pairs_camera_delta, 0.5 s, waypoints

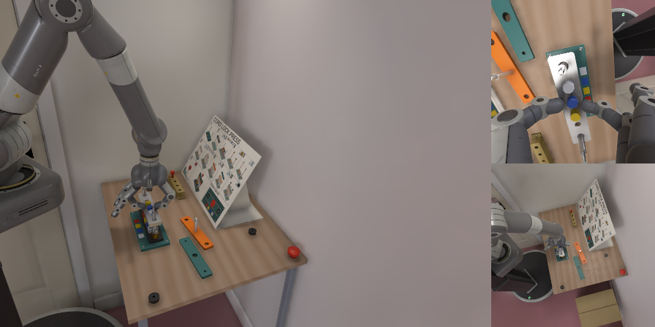R -328 151 1088, -13 89 44, -97 -2 -25, 26, tips 0 -27 158, 30 106 171, 0 23 160, -30 106 170. Base. Camera 1543, 9 -88 -46

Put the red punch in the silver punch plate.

position x=+1 y=-13 z=-5 grip=+2 thumb thumb_x=+0 thumb_y=+0 thumb_z=+0 index index_x=+0 index_y=+18 index_z=-13 middle middle_x=+0 middle_y=+2 middle_z=+0 ring ring_x=+0 ring_y=+18 ring_z=-13 | base forward=+0 left=+0 turn_left=+0.0
